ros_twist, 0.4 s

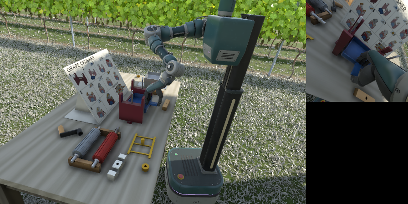R 377 138 848, -8 0 -100, 96 -25 -8, 42, tips 15 19 124, 21 77 125, 4 77 125, -12 77 122, -28 74 109. Base. Camera 455 986 1325, -8 -87 -48, -100 4 8

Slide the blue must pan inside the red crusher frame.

twist: {linear: {x: 0.025, y: -0.007, z: -0.088}, angular: {x: 0.00, y: 0.00, z: 0.00}}
gripper: {position: 0.028}
thumb: {thumb_x: 0.000, thumb_y: 0.000, thumb_z: 0.000}
index: {index_x: 0.000, index_y: 0.000, index_z: 0.000}
middle: {middle_x: 0.000, middle_y: 0.000, middle_z: 0.000}
ring: {ring_x: 0.000, ring_y: 0.000, ring_z: 0.000}
little: {little_x: 0.000, little_y: 0.000, little_z: 0.000}
cmd_vel: {linear: {x: 0.000, y: 0.000}, angular: {z: 0.000}}
